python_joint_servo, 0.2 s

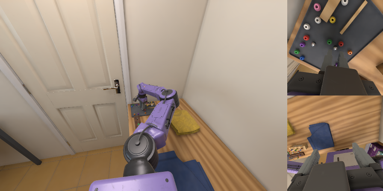R joints 148 2 83 63 88 145 -170, 355 46 496, 0 0 -100, 0 -100 0, 94. L joints 102 49 -78 70 101 -88 -60, 120 786 49, 0 0 -100, 51 -86 0, 19. Torso joints 700. Base. Head 84 33. Camera 60 89 636, 9 83 -55, 99 -10 0
right.servo_j([2.587, 0.039, 1.452, 1.092, 1.532, 2.532, -2.965])
right.gripper.move(0.094)
left.servo_j([1.778, 0.852, -1.370, 1.227, 1.761, -1.531, -1.043])
left.gripper.move(0.019)
torso.move(0.700)
base.move(0.000, 0.000, 0.000)
head.move(1.466, 0.577)

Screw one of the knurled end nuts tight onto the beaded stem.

left.servo_j([1.770, 0.855, -1.358, 1.223, 1.762, -1.522, -1.046])
